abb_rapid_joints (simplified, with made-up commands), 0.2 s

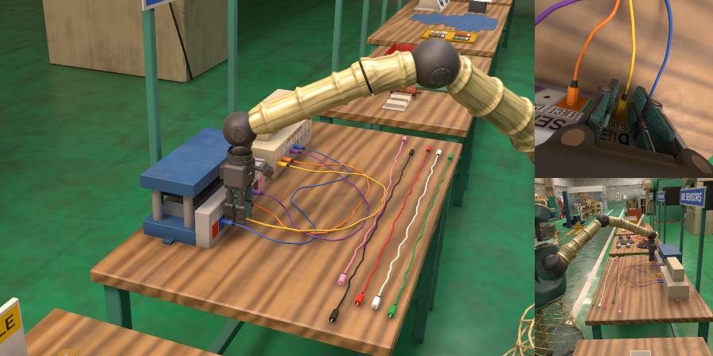R joints 126 -1 -23 66 22 -64 19, 930 -389 907, 1 0 -100, 67 75 1, 26. Torso joints 487. Base. Camera 1402 1054 1715, -32 -85 -42, -94 35 2
MoveAbsJ [126.0,-1.1,-23.5,65.7,21.8,-64.2,18.6], v10, fine, tool0;
g_MoveTo 26.5;
Set_torso [486.9];
Set_base [0.0,0.0,0.0];

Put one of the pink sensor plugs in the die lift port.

MoveAbsJ [127.8,-1.9,-23.3,67.0,21.6,-64.6,18.4], v40, fine, tool0;
